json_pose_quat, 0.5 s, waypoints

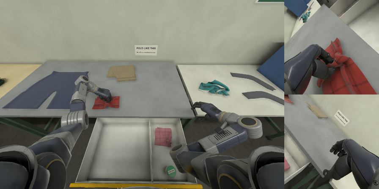R 406 -349 952, 28 13 -95, 86 40 31, 60, tips 15 10 124, 21 84 125, 4 85 125, -13 85 122, -28 87 110. L 569 286 855, 0 -2 -100, 0 100 -2, 0, tips 15 -36 123, 21 -51 125, 4 -52 125, -12 -47 122, -27 -49 110. Base. Head 0 50. Camera 109 -1 1493, 64 0 -77, 0 -100 0
{"right": {"position": [0.406, -0.349, 0.952], "rotation": [0.084, 0.531, 0.833, 0.132], "gripper": 0.060, "thumb": [0.015, 0.010, 0.124], "index": [0.021, 0.084, 0.125], "middle": [0.004, 0.085, 0.125], "ring": [-0.013, 0.085, 0.122], "little": [-0.028, 0.087, 0.110]}, "left": {"position": [0.569, 0.286, 0.855], "rotation": [0.001, 0.001, 1.000, -0.009], "gripper": 0.000, "thumb": [0.015, -0.036, 0.123], "index": [0.021, -0.051, 0.125], "middle": [0.004, -0.052, 0.125], "ring": [-0.012, -0.047, 0.122], "little": [-0.027, -0.049, 0.110]}, "base": [0.000, 0.000, 0.000], "head": [0.003, 0.870]}

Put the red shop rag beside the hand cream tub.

{"right": {"position": [0.406, -0.351, 0.952], "rotation": [0.082, 0.523, 0.838, 0.132], "gripper": 0.059, "middle": [0.004, 0.084, 0.125], "little": [-0.028, 0.086, 0.110]}, "left": {"position": [0.569, 0.286, 0.865], "rotation": [-0.001, 0.000, 1.000, -0.010], "thumb": [0.018, -0.060, 0.114], "index": [0.020, -0.037, 0.119], "middle": [0.005, -0.044, 0.122], "ring": [-0.012, -0.048, 0.122], "little": [-0.027, -0.050, 0.110]}}
